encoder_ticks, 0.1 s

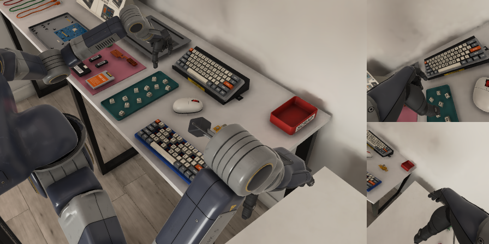R joints 96 76 -39 99 85 -105 -6, 334 -489 366, 0 0 -100, 100 0 0, 96, tips 15 -12 123, 21 106 124, 4 106 125, -13 107 122, -28 104 102. L joints 26 56 -50 74 19 -82 39, 647 210 152, 0 0 -100, -96 -27 0, 52, tips 15 1 124, 15 -88 123, 6 -44 74, -10 -40 66, -22 -39 60. Torso joints 621. Base. Camera -2 -676 920, 44 55 -71, 74 -67 -5
3146,2917,1610,3177,3018,850,1984,96,15,-12,123,21,106,124,4,106,125,-13,107,122,-28,104,102,2342,2682,1477,2886,2265,1117,2492,52,15,1,124,15,-88,123,6,-44,74,-10,-40,66,-22,-39,60,621,0,0,2048

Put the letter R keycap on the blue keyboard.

3146,2917,1610,3177,3018,850,1984,96,15,-12,123,21,106,124,4,106,125,-13,107,122,-28,104,102,2345,2663,1471,2880,2252,1138,2493,38,15,-9,116,16,-76,108,6,-43,75,-10,-40,67,-21,-39,60,621,0,0,2048
